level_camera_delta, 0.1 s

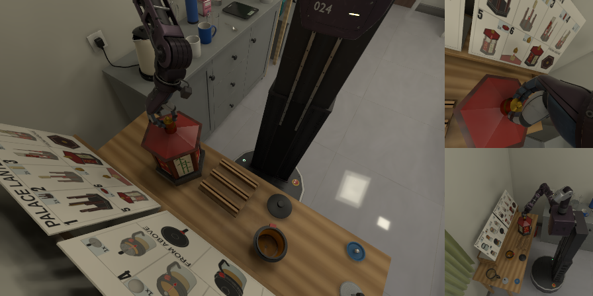R -155 475 396, 20 98 6, -93 21 -31, 22, tips 13 22 104, 20 56 105, 5 57 105, -8 36 47, -18 35 43. Base. Camera 732, 1 84 54, 100 -1 0

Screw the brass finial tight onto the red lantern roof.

R500500500501551500486t502511497i499494499m500495498r500499500l501499501 B500500500
